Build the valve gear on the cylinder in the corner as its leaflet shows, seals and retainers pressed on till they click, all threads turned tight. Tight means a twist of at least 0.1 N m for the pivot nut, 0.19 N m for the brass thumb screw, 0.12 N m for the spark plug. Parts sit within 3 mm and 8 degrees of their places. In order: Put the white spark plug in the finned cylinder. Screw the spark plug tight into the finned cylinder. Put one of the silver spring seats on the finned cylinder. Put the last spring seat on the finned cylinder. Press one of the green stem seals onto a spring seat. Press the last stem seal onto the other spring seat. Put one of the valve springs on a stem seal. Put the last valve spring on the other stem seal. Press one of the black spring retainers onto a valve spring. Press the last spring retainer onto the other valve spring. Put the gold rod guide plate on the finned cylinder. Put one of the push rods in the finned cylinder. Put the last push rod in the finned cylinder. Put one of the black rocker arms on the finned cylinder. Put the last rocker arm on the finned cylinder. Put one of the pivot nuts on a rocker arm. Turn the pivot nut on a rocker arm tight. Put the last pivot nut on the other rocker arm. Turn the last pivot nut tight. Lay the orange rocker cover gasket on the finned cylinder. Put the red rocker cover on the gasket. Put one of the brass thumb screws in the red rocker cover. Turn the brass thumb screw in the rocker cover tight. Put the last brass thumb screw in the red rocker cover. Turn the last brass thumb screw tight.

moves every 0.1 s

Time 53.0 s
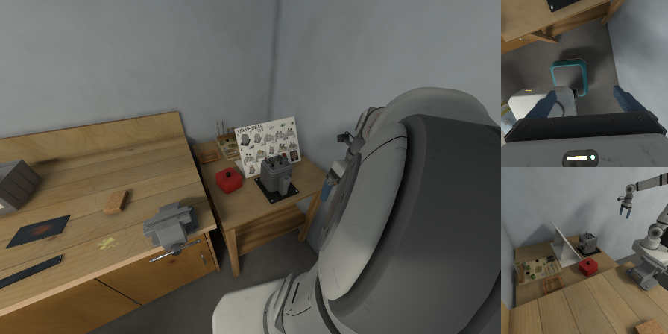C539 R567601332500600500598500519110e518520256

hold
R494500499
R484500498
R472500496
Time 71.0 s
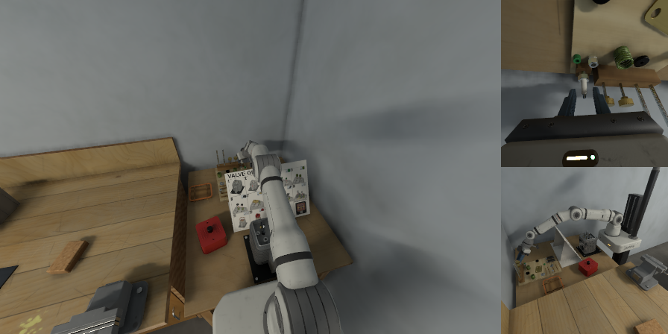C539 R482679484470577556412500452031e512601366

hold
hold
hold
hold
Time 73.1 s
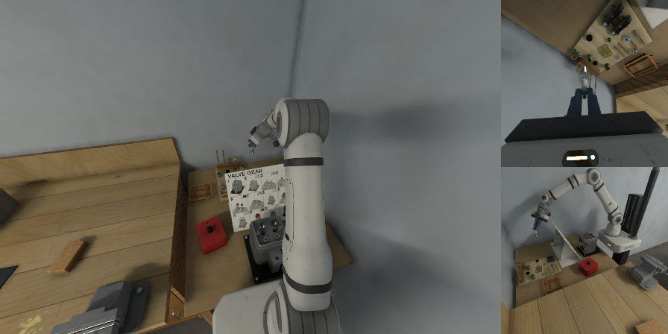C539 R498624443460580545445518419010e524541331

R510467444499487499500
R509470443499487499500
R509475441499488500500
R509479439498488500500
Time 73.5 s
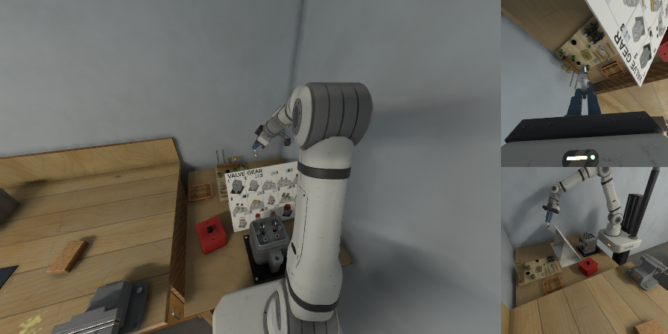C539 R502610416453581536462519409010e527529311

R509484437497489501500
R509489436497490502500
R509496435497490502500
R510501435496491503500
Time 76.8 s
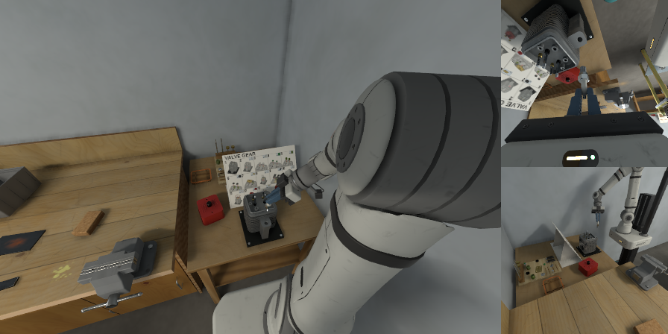C539 R513625348437577509487500401010e527519274

R501527502
R501532501
R501534501
R501532501500500499500
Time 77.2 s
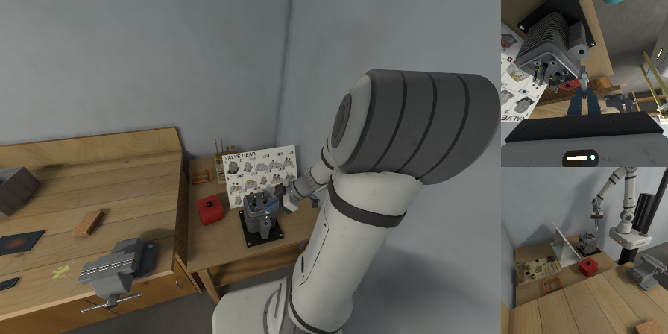C539 R513636348437577509487500401010e531521286

R501526500
R500519499
R500510499
R500503500
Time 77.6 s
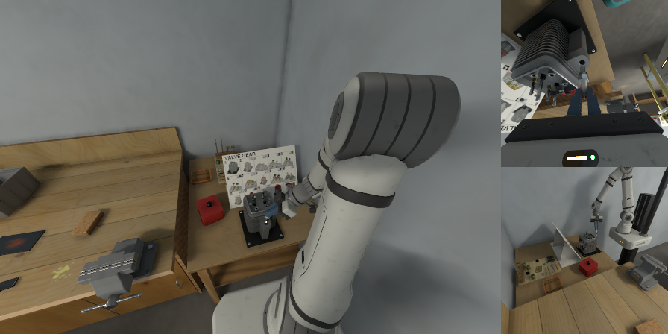C539 R513645348437577509487501401010e534523293

hold
hold
R499502501499500500500
R497505502
R497509501
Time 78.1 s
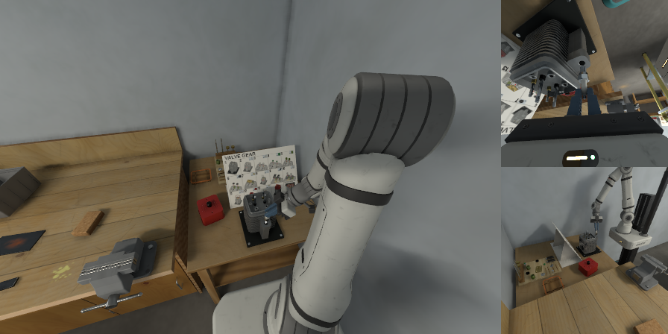C539 R512646349437578508487500401010e534523295

R499512500
R500514499
R501514500
R500512499
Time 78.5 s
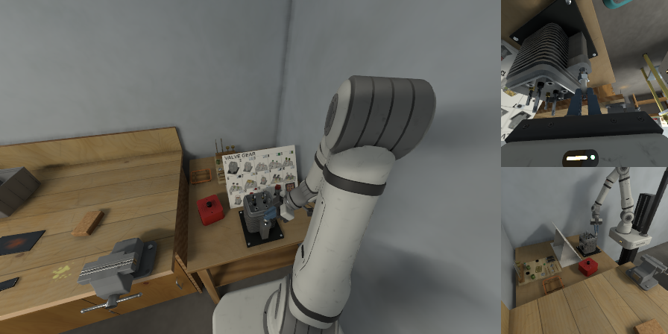C539 R512652349437577508487500401010e536525301

R500509499
hold
hold
R499506499499499499519
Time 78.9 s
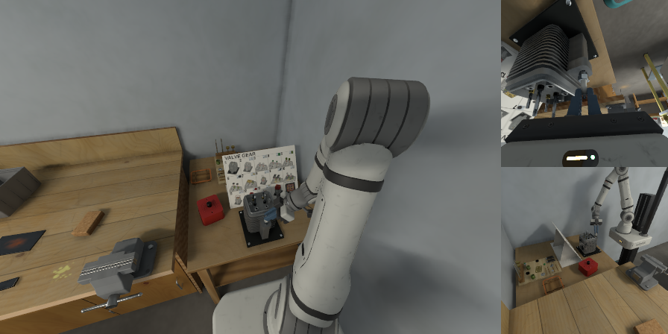C539 R512653349437577509487500401010e536526302

hold
hold
hold
hold
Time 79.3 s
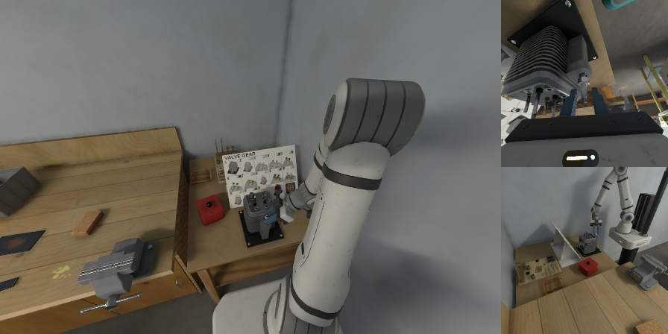C539 R512654349437577508488500401029e537526303

hold
R500500500500500498500
R501503500499500489500
R502506499497500480500
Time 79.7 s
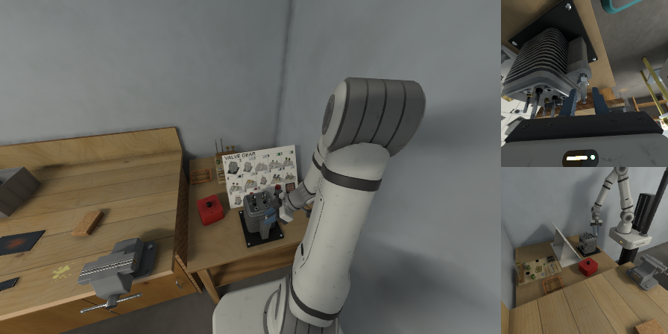C539 R512655349442581507488500401029e534525301

R502508499497500475500
R502509500498500474500
R502508501498500476500
R502508501498500478500
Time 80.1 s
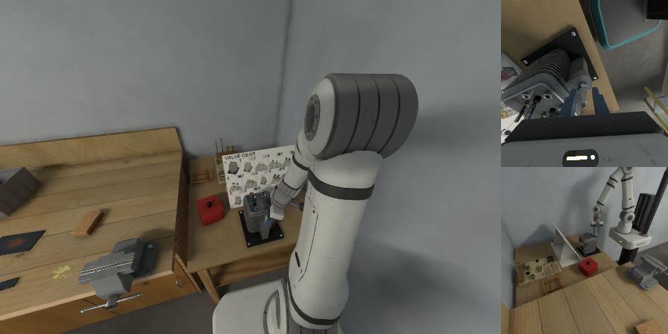C539 R513659349475597503488500401029e526523297

R502509500498500480500
R501509500498496482500
R500505501500478489500
R500502501501458496500
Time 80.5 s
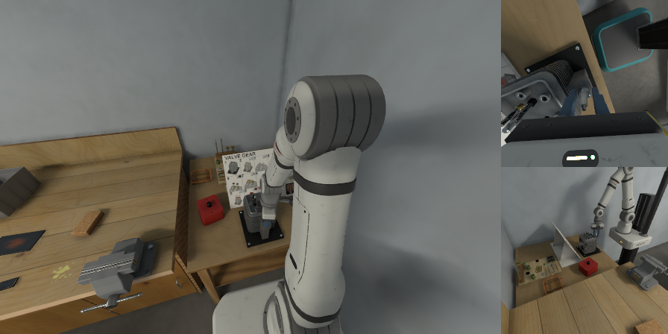C539 R514662349499600500500500400029e521524300

R501500499501447499500
R501500499500445500500
R500500500500445500500
R500500500500445500500
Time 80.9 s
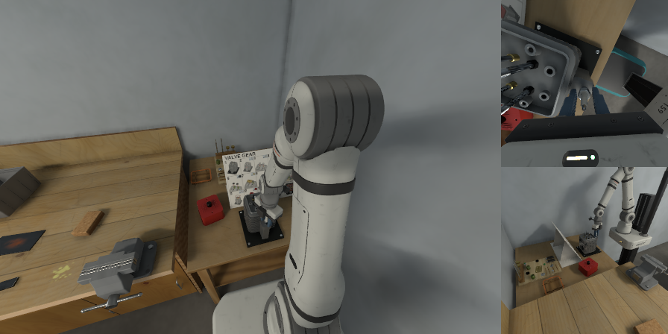C539 R514662349500600500571500430029e521524300

R500500499500445500500
R500500499500445500500
R500500500500444500500
R500500500500444500500
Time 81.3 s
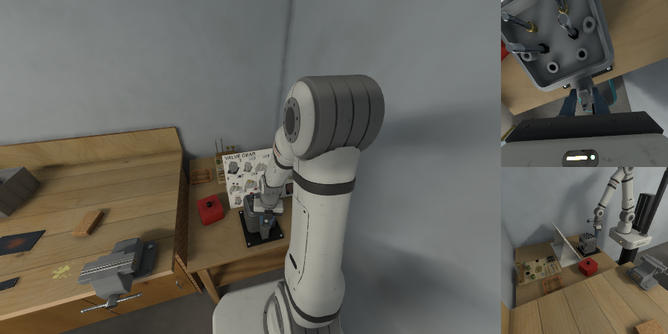C539 R514662349500600500600500503029e521524300

R500500500500445500500
R501500500500445500500
R501499500501445500500
R500499500501445500500
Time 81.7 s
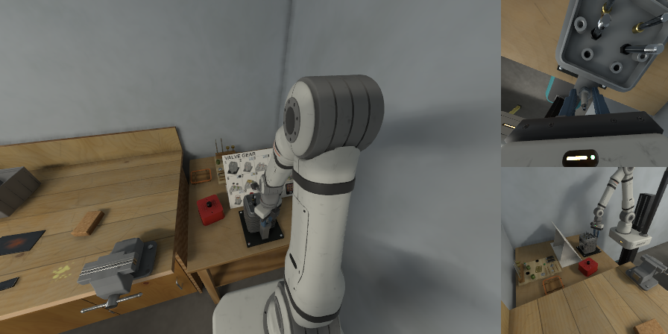C539 R514662349499600500567500574029e521524300

R500500500500444499500
R500500500500444499500
R500500500500445500500
R500500500500445500500
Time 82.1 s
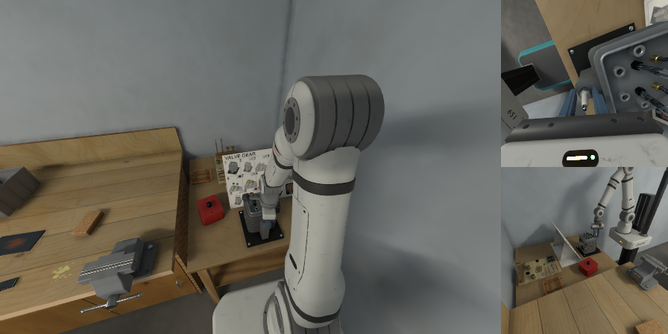C539 R514662349500600500502500600029e521524300

R500500500500445500500
R500500500500445500500
R500500500500445500500
R500500500500448500471
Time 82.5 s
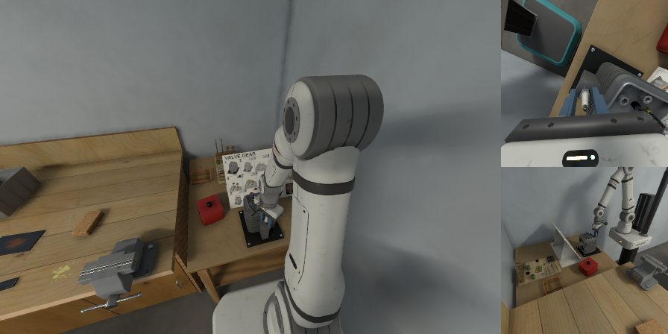C539 R514662349500600500423501564029e521524300

R500500500500467501500
R500500500500487501500
hold
hold
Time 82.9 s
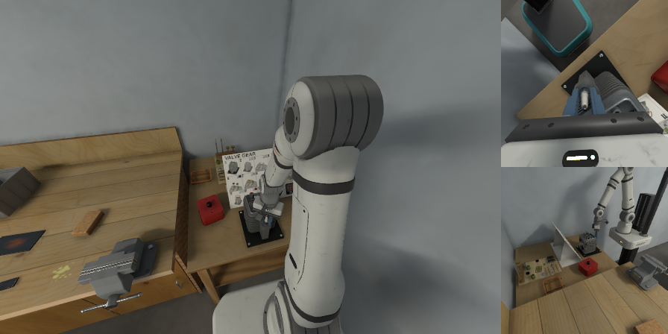C539 R514662349500600500407500538020e521524300

hold
R500499500500504500500
R500499500500523500500
R500499500500542500500
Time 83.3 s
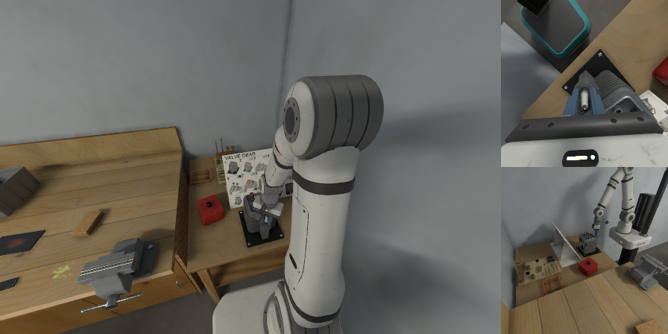C539 R514662349500600500413500550019e521524300

R500499500500552500500
R500499499500554500500
R501499499500555500500
R501499499500555500500
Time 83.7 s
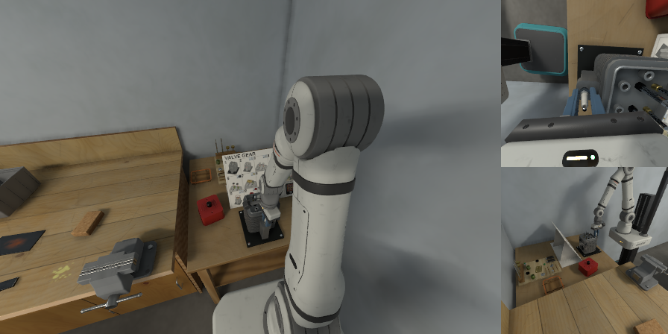C539 R514662349500600500473500596019e521524300

R501499499499554500500
R501499499499554500500
R501499499499554500500
R501499499499555500500
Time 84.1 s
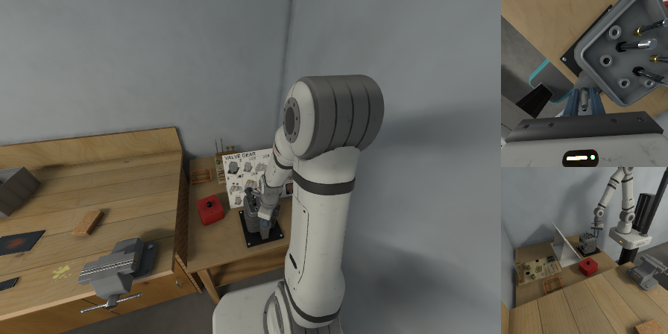C539 R514662349500600500549500587019e521524300

R501499499499555500500
R500499499499554500500
R500499499499554500500
R500499499499555500500
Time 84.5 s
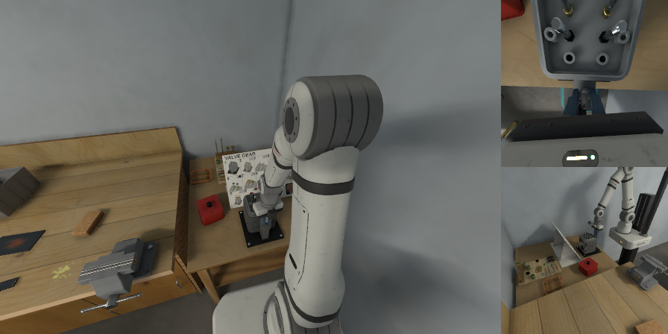C539 R514662349500600500597500526019e521524300

R500499499499555501500
R500499499500554501500
R500499499500554501500
R500499499500555501500
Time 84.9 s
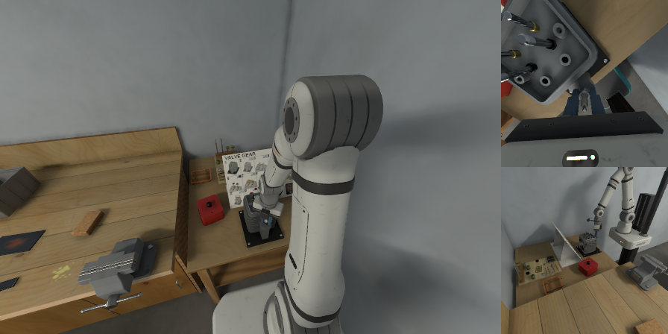C539 R514662349500600500586500449019e521524300

R500499499500555501500
R500499499500554501500
R500499499500554501500
R500499499500555501500
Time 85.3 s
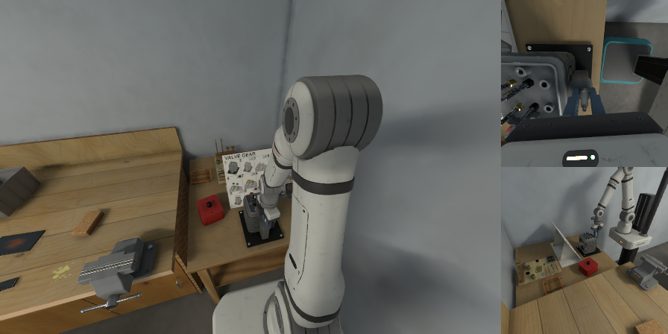C539 R514662349501600500524500403019e521524300

R500499499500555501500
R500499499500554501500
R500499499500554501500
R500499499500555500500
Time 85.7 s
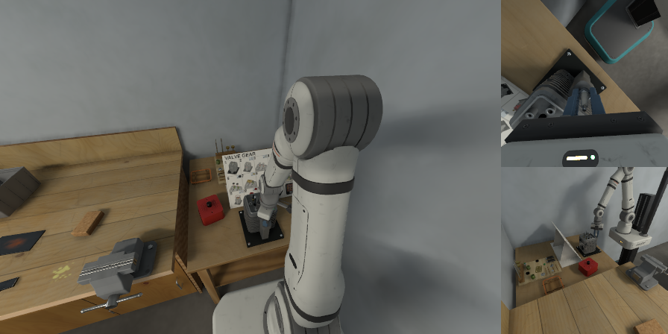C539 R514662349500600500448500415019e521525300

R500498499500555500500
R500498499500551500500
R500498499500532500500
R500498500500512500500
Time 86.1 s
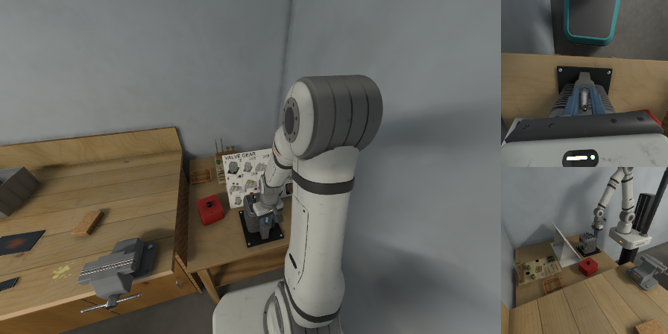C539 R514662349500600500406500466019e521524300

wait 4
R500497499
hold
R500496499
hold
hold
R500496499500500500510
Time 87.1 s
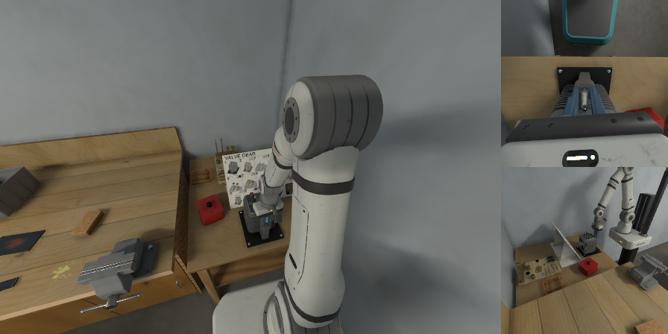C539 R514662349500600500406500467019e521524300

hold
hold
hold
R500501500500490500500
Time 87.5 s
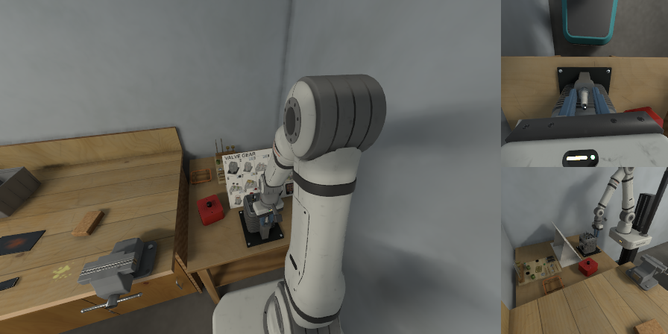C539 R514661349500600500406500466029e521524299

R500501500500469500500
R500500499500452500500
R500500500500446500500
R500500500500445500500
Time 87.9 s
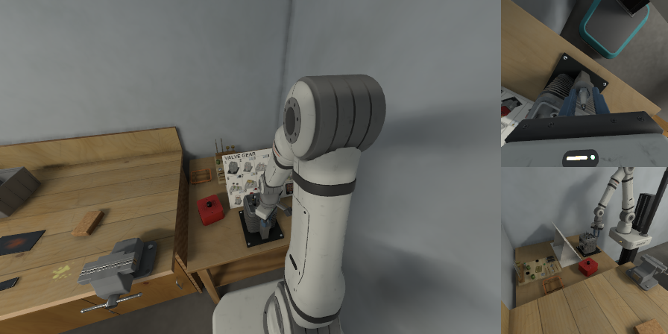C539 R514662349500600500448500415029e521524299

R500500500500445500500
R500499500500445501500
R500499500500445501500
R501500500500445500500
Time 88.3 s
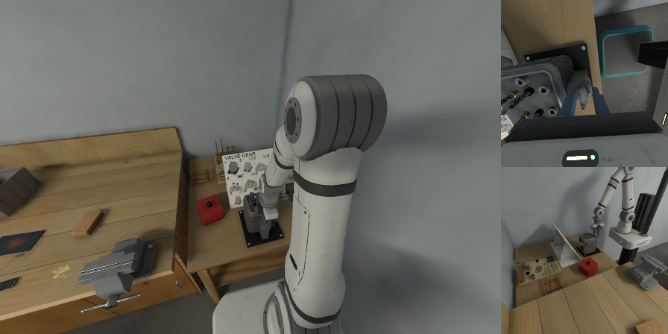C539 R514661349500600500525500403029e521524299

R500500500500445500500
R500500500500445500500
R500500500500445500500
R500500500500444500500
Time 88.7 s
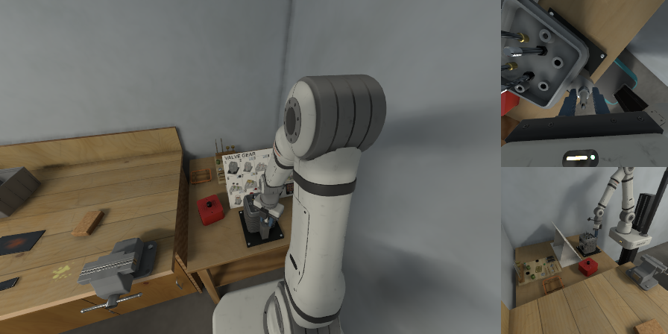C539 R514662349500600500587500451029e521524299

R500500500500444500500
R500500500501445500500
R500500500501445500500
R500499500500445500500
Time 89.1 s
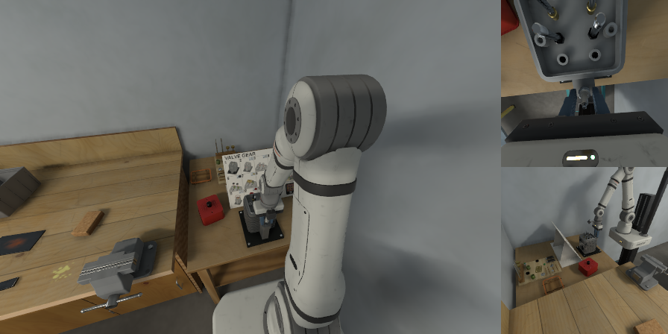C539 R514662349500600500595500530029e521524299

R500499500500445500500
R500500500500445500500
R500500499500445500500
R500500500500445500500
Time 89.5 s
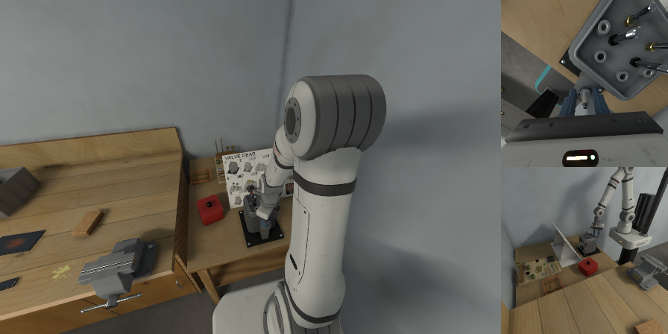C539 R514661348500600500545501589029e521524299

R500500500501445500500
R500500500501445500500
R500499500500445500500
R500499500500445499500
